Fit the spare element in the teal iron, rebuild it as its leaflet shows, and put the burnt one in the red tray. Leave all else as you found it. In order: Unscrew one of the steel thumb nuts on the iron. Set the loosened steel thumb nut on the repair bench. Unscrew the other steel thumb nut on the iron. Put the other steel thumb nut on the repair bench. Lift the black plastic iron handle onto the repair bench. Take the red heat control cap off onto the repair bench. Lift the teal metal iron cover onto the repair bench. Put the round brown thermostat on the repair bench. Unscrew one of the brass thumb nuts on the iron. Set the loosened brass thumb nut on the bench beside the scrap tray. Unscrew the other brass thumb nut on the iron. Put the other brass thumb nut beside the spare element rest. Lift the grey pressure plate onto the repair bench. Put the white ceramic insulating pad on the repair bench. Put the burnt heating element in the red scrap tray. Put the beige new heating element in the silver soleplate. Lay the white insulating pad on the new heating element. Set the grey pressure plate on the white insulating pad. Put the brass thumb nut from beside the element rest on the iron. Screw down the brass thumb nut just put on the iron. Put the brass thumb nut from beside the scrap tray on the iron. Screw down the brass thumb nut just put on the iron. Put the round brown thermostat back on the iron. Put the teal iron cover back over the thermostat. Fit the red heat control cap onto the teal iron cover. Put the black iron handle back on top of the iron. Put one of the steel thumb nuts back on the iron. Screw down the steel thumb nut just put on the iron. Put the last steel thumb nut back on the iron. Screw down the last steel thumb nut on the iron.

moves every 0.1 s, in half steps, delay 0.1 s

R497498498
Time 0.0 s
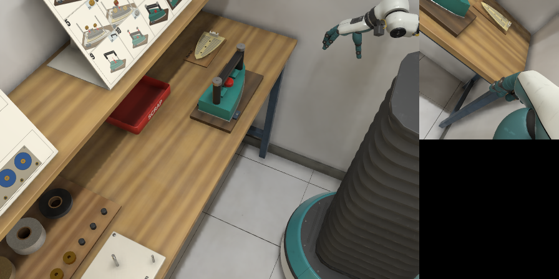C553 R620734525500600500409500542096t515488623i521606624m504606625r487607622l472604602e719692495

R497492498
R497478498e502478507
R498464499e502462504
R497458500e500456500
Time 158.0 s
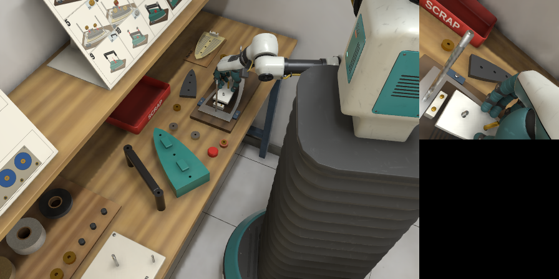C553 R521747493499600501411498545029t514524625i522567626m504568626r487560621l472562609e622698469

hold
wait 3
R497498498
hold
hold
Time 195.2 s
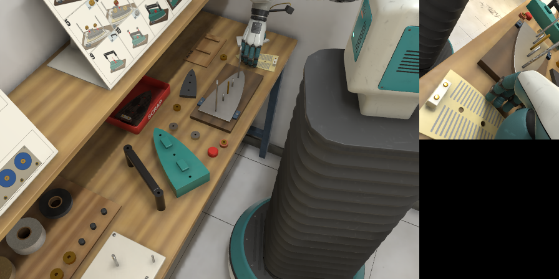C553 R549761545500600499472499404062t515507625i521585626m504583625r488582622l472578609e607674527

R501498498t501508500i500497500m500497500r500498500l500504500
Rt501508500i500497500
Rt501511499i500494500m500496499r500498500l500499500
Rt501509499i500494500m500495499
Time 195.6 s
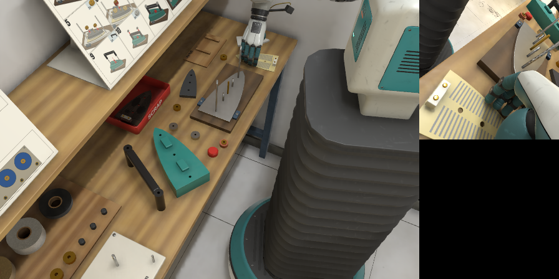C553 R549760545500600500473499404055t515512625i521583625m504582625r488578622l472580609e607674527

Rt501510499i500493500
Rt501512499
Rt501513498i500492499m500494499
Rt501514498i500491499
hold
Rt501517498i500490499m500493499
R501496498
Rt501519498i500489499
R500494500t502520497i500488499m500492499
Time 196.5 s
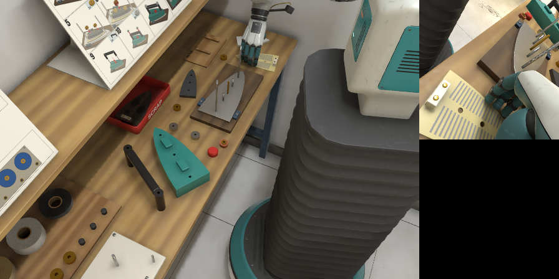C553 R550760545500600499472499404055t515512624i521583625m504582625r488577622l472579609e608674528

R498492499t502521497
R500490497t502522496i500487498
R501488496
R501484498
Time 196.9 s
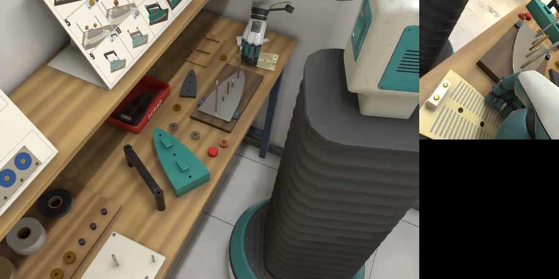C553 R550759546500600500472500404055t515513624i521583625m504582626r488577622l472579609e608673528

R498478499
R500474500
R500474497
R500478497
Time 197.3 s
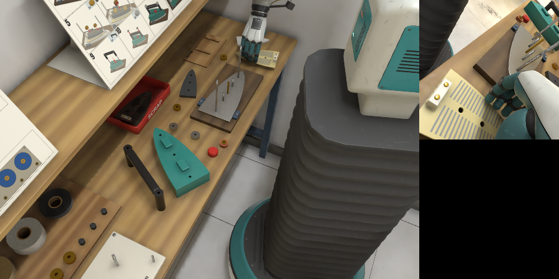C553 R550755546500600500472500404055t515513624i521583625m504582626r488577622l472579609e610669531

hold
hold
hold
R501474498499500504500
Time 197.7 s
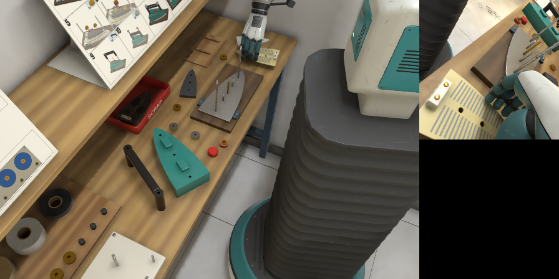C553 R549754546500600500472500404055t515513624i521583625m504582626r488577622l472579609e611668531

R501450498501498508500
R500424500
R498416499
R498420499498500496500
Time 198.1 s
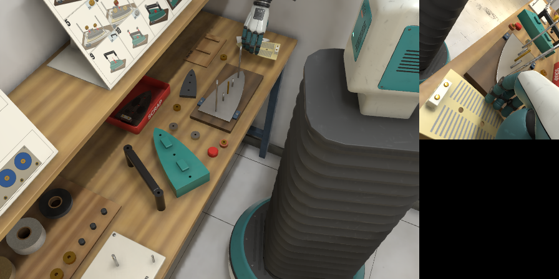C553 R549742546496600500473499404055t515513624i521583625m504582626r488577622l472579609e614651540

R501438496499502492500
R501462496498502493500
hold
hold
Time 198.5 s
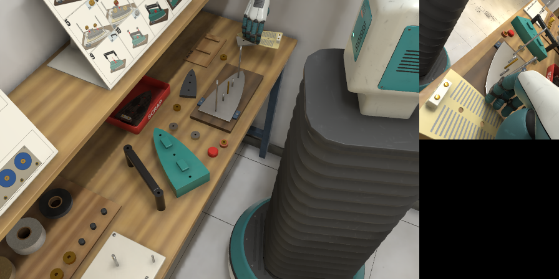C553 R549734546500600499472499404055t515513624i521583625m504582626r488577622l472579609e611640543

hold
hold
hold
B501504500
B505515499
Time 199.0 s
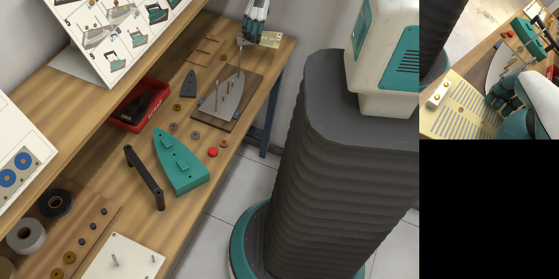C553 R549734546500600499472499404055t515513624i521583625m504582626r488577622l472579609e611640543

B509529499
B511535499
B510530499
B506517499
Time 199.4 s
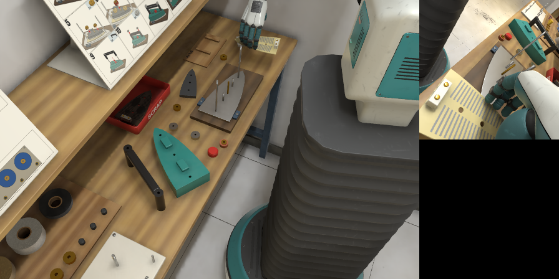C553 R545734534500600499472499404055t515513624i521583625m504582626r488577622l472579609e606639531

hold
hold
hold
hold
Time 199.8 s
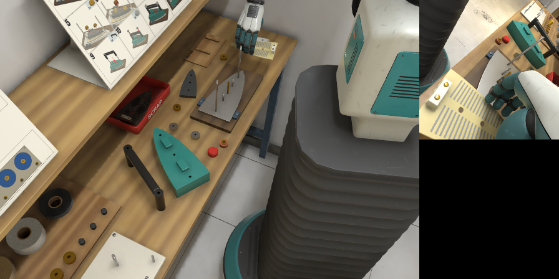C553 R544735533500600499472499404055t515513624i521583625m504582626r488577622l472579609e606641529

hold
hold
hold
hold
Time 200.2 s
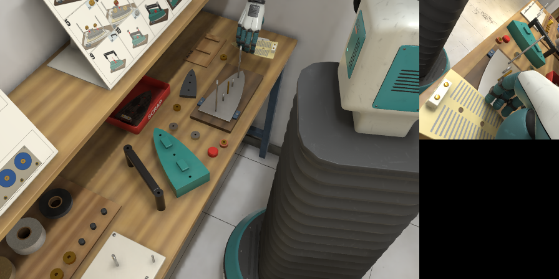C553 R544734532500600499472499404055t515513624i521583625m504582626r488577622l472579609e606640530

hold
hold
R477496510500518503500
R450496522502538504500
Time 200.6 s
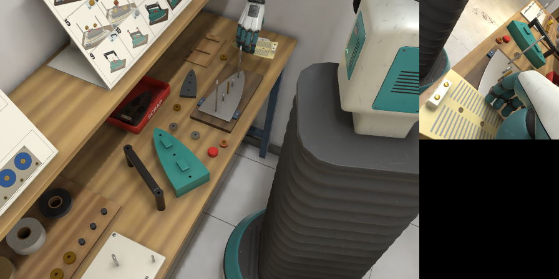C553 R544734532500600499472499404055t515513624i521583625m504582626r488577622l472579609e606640529

R427498530504556505500
R417498530504566505500
R413500519505570504500
R415502503503572502500
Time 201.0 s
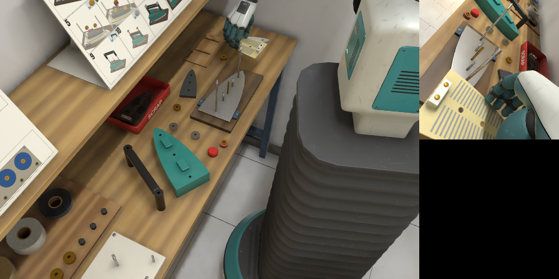C553 R529734539497600502437499422055t515513624i521583625m504582626r488577622l472579609e606649527

R425500480502566501500
R434498465500562503500
R449496451500558503500
R469498439500554503500
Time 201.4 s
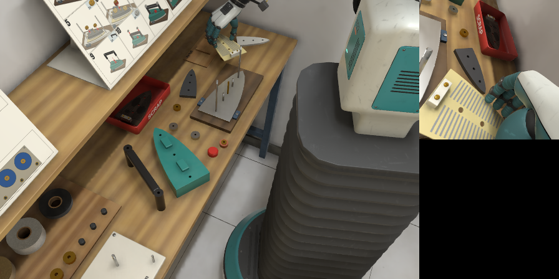C553 R515735536498600503410499457055t515513624i521583625m504582626r488577622l472579609e608658523

R483498429499550502500
R499500416500548500500
R513500407500546500500
R525500401502546501500
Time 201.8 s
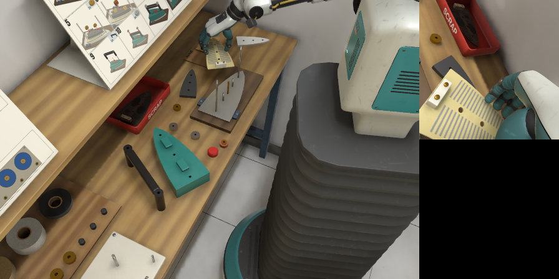C553 R513736521499600503400500490055t515513624i521583625m504582626r488577622l472579609e616670514

R531498403502548501500
R533500407502548501500
R531500413500548500500
R525506431501542498500
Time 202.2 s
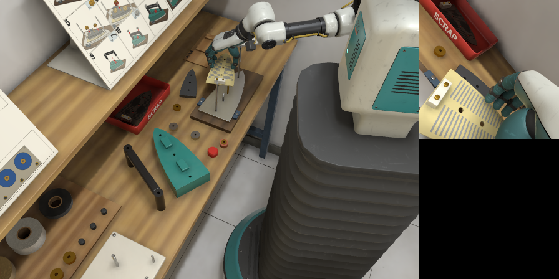C553 R519736502499600504403498523055t515513624i521583625m504582626r488577622l472579609e624690488

R514510455501534498500
R507510478501522498500
hold
hold
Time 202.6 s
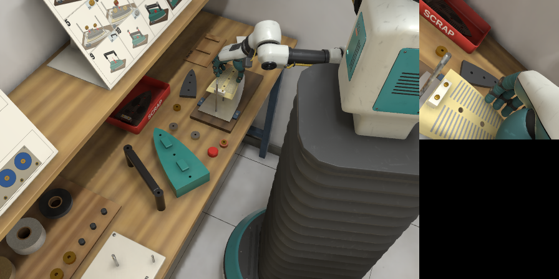C553 R522738494500600504410498543055t515513624i521583625m504582626r488577622l472579609e623697471

hold
hold
R498498496
hold
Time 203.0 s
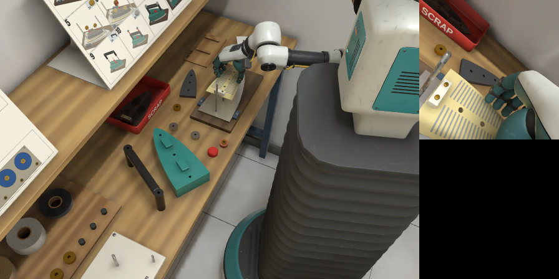C553 R522738495501600504410499543055t515513624i521583625m504582626r488577622l472579609e623697471

R497500498
R496502499500502500500
R494502498
hold
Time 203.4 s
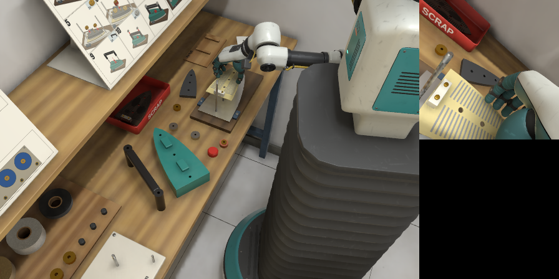C553 R522738494501600504410499544055t515513624i521583625m504582626r488577622l472579609e623698471

hold
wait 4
R497498498
hold
hold
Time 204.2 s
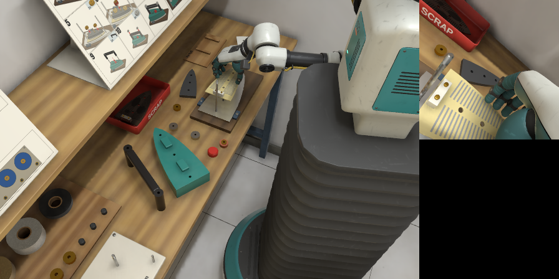C553 R521739494501600504410499544055t515513624i521583625m504582626r488577622l472579609e622698470

R500498497
R501502498500500497500
R501508498
R500512500
R498514499
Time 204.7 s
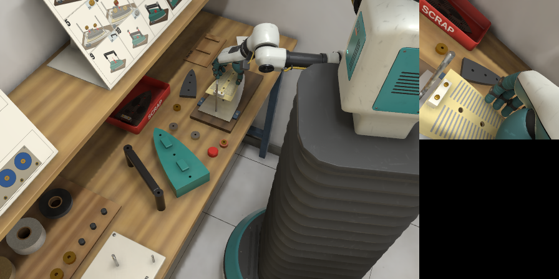C553 R522740494502600504410500544055t515513624i521583625m504582626r488577622l472579609e622698470

R498520499
R498524496
R500526497
R498526499
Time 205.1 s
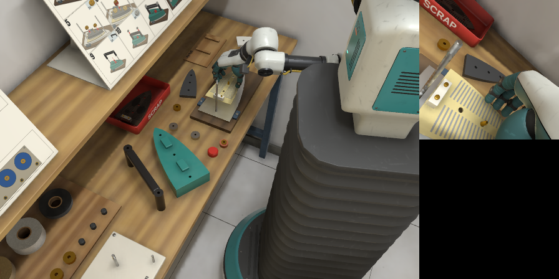C553 R522745494502600504410500544055t515513624i521583625m504582626r488577622l472579609e622699468

R498528499
R498530499
R500530497
R500526497
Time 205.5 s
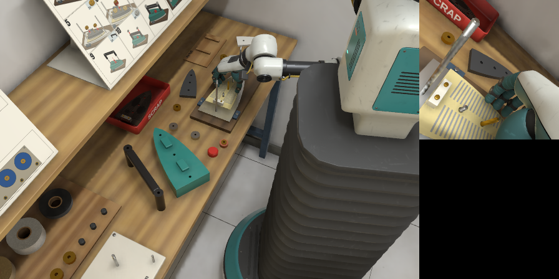C553 R522750494502600504410500544055t515513624i521583625m504582626r488577622l472579609e621699466

hold
R498504499
hold
hold
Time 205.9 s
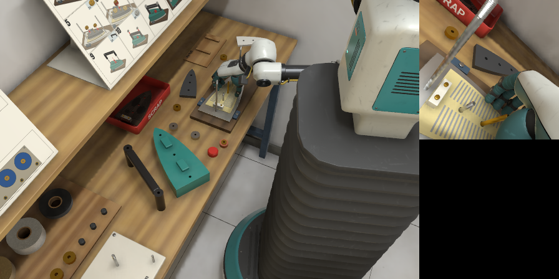C553 R522754494502600504410500544055t515513624i521583625m504582626r488577622l472579609e621700465

hold
Rt502519497i499488499m501493498r500501500l500501500
Rt501509499i500495500m501498499r500505500l500505501
Rt500497500i500503500m500504499r500510500l500510500
Rt500492500i500505500m500507500r500511500l500510499
Rt500490500i500506500m500507500
Rt500493500i500504500m500504500
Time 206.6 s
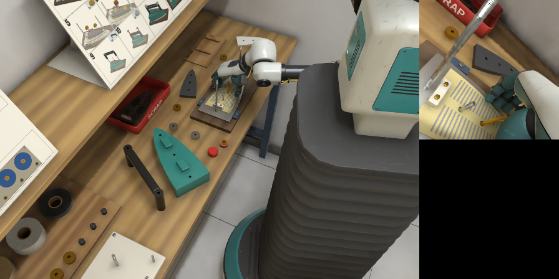C553 R522754494502600504410500544063t515509624i521586625m504587625r488587622l472589609e621700465

Rt500498500i500501500m500501500
hold
R499484502503502500500
R501462506504506498500
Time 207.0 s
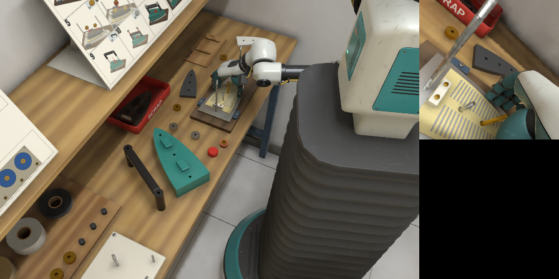C553 R522754494502600504410500544069t515505624i521589625m504589625r488589622l472590609e621700465

R506440525507512498500
R517430551510518497500
R532436577508524499500
R544452594505532504500
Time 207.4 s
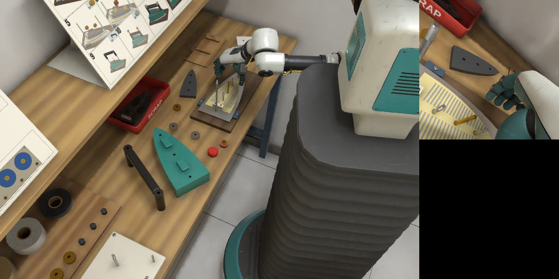C553 R525741504504600509416498554069t515505624i521589625m504589625r488589622l472590609e624695477

R552476600500536507500
R552494603497538508500
R547510604496540509500
R537516606494542508500
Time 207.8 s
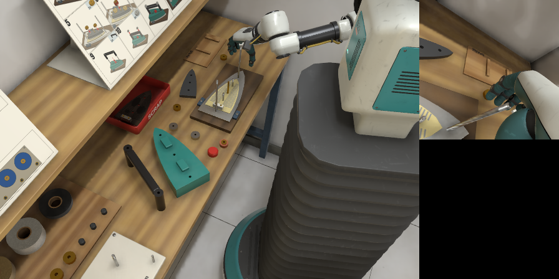C553 R536739525500600507433495574069t515505624i521589625m504589625r488589622l472590609e631674504

R530522609495542506500
R523522608495542504500
R522526607496542502500
R518524602497542500500
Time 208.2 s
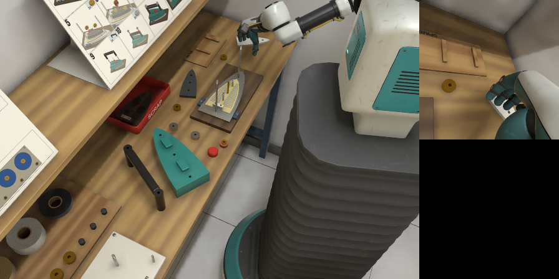C553 R541744546499600503457497590069t515505624i521589625m504589625r488589622l472590609e627664514

R518526599497542498500
R517526596497542498500
R516522585498536499500
R513518568498530499500
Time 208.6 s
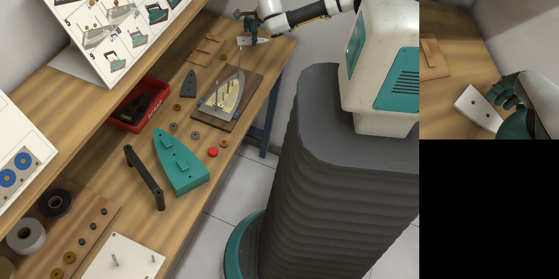C553 R545749564500600500481500598069t515505624i521589625m504589625r488589622l472590609e622668513

R509510544501520498500
R504504518
hold
R498496499500500500500
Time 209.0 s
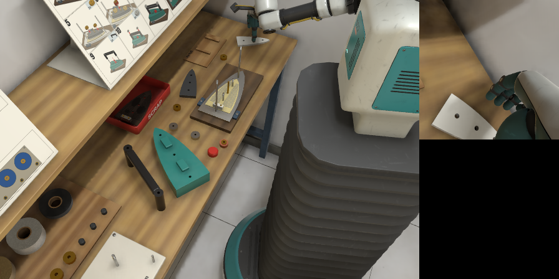C553 R547752572500600500492500600069t515505624i521589625m504589625r488589622l472590609e616673512

hold
R498496499
R498500499t500504500i500497500m500496500r500497500l500497501
R497514500t501514500i500492500
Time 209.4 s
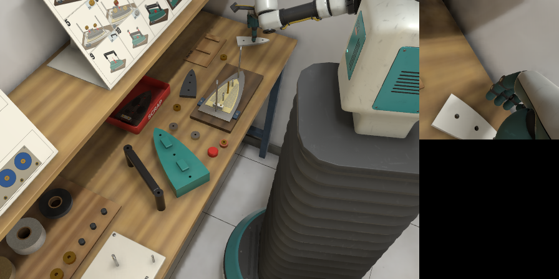C553 R547752572500600500492500600069t515505624i521589625m504589625r488589622l472590609e616673512

R497530500500502500500t500503500i500497500
R498538499t501520498i499489500m500494499
R498532499t500495500i500502500m501500500
R498518499m500501500
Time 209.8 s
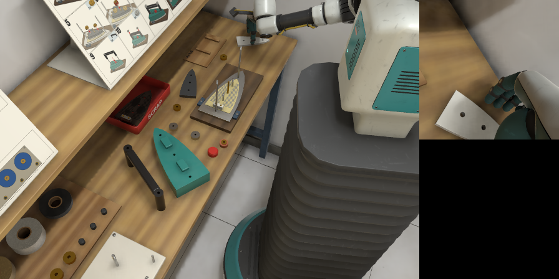C553 R546759573500600499493501600046t515520624i521579625m504583625r488586622l472588610e612679507

hold
hold
hold
hold
Rt500511500i500488500m500488500r500488500l500490500
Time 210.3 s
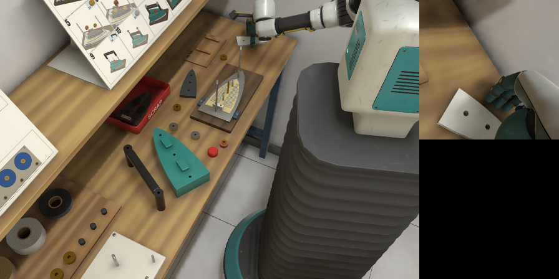C553 R546760573500600500493500600062t515509625i521585625m504585625r488586622l472588610e611680506

hold
Rt500511500i500488500m500488500r500488500l500491499
Rt500510500i500488500m500488500r500488500l500491499
Rt500498500i500501500m500488500r500488500l500489500
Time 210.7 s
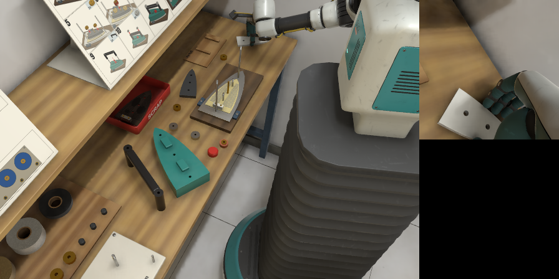C553 R546760573500600500493500600041t515518625i521574626m504573625r488574622l472576609e611680506

Rt500502499i500498499m500500499r500495500l500494500
Rt501510498i500494499m500497499r500496500l501494500
Rt500513498i500491499
Rt500510499i500493500
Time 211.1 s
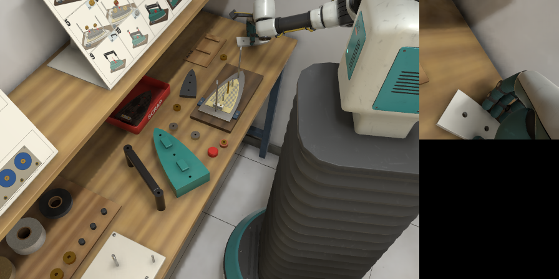C553 R546759573500600500493500600030t515523624i521568625m504568625r488564622l473566609e611680506

Rt501508498i500496499
Rt501509498i499496499
Rt501511498i499495499m500497499
Rt501512498
Rt501513498i500494499
Rt501514497i500493498m501496499
Rt501515496
R500500497t501516496i500492498m501496498
Rt501518495m500495498
R500498497
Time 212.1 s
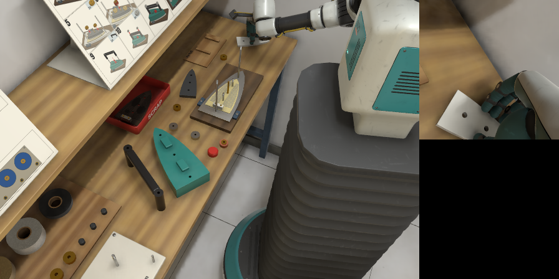C553 R546759573500600500493500600030t515523624i521567625m504568625r488563622l473565609e611680506

R500496497t502520495i499490497
hold
R498494499t503521494i499489497m501493498
R498490499
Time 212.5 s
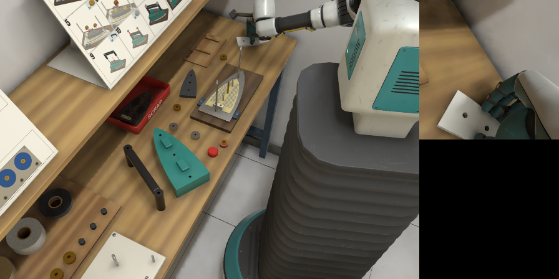C553 R546759573500600500493500600029t514524624i521568625m504568626r488563622l473565609e612680507

R498486499
R500480497
R500476497
R498472499
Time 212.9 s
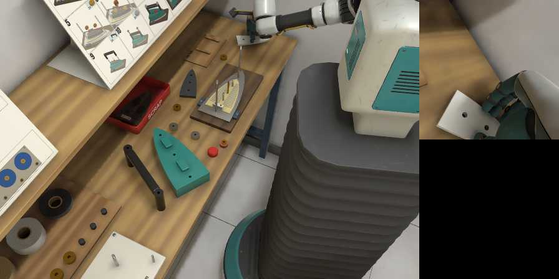C553 R546756573500600500493500600029t514524624i520568625m504569626r488563622l473565609e613677508

R498474499
R498482499
hold
hold
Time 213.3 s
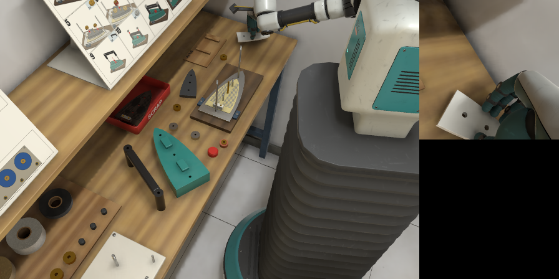C553 R546753573500600500493500600029t514524624i520568625m504569626r488563622l473565609e615675510

hold
R485490473503492500500
R472482448504482501500
R459478426503474502500
R454476415502472501500
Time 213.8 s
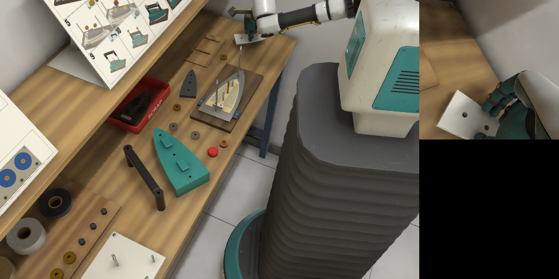C553 R541751564499600502483498599029t514524624i520568625m504569626r488563622l473565609e617675509

R451476412502470501500
R449474411502468501500
R449476411500468500500
R448476410498468499500
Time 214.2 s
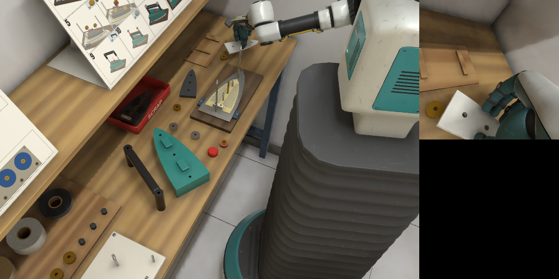C553 R532746547498600503463497593029t514524624i520568625m504569626r488563622l473565609e619680504

R451476410498468499500
R451474410500468500500
R456474409498466499500
R460472407498466499500
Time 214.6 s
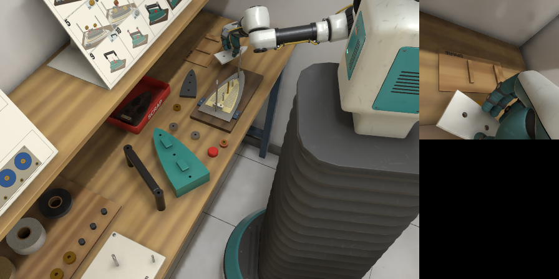C553 R523743532499600502446497584029t514524624i520568625m504569626r488563622l473565609e618685498

R468474410500466500500
R474476412499464502500
R483476414499464502500
R494480412499464502500
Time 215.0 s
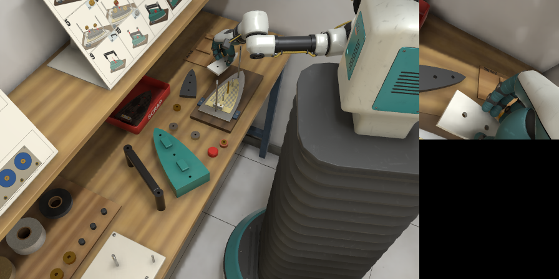C553 R517737512498600502425498566029t514524624i520568625m504569626r488563622l473565609e616694486

R507484408499466502500
R516490409500470500500
R520500427500476500500
R516508452498484499500
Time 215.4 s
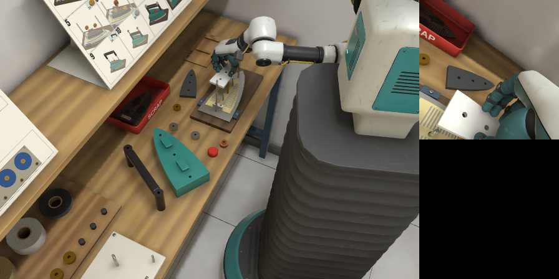C553 R519735497497600501414497550029t514524624i520568625m504569626r488563622l473565609e620697476

R510508480
R502502494
R498498499500500500500
hold
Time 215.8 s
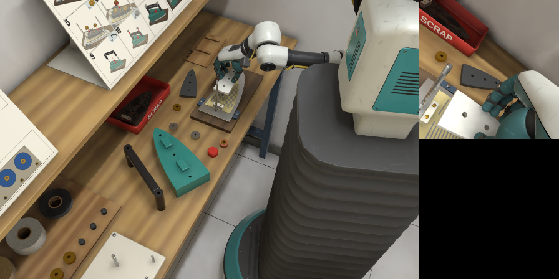C553 R521737493498600501411498546029t514524624i520568625m504569626r488563622l473565609e622698470

hold
R498504496
R500508497502498501500
R498512499
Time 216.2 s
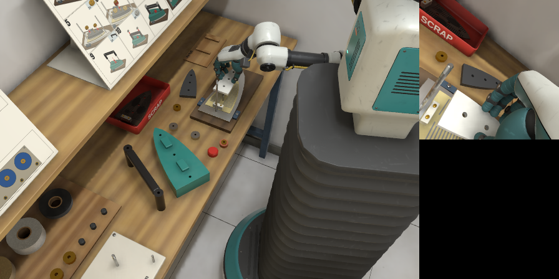C553 R521738493497600501411497546029t514524624i520568625m504569626r488563622l473565609e623698470

R498514499
R498520499
R500524497
R500526497
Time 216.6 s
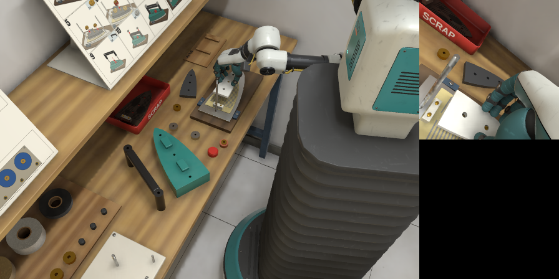C553 R521742493497600501411497545029t514524624i520568625m504569626r488563622l473565609e623698468

R500524497
R498526499
R498530499
R498530499
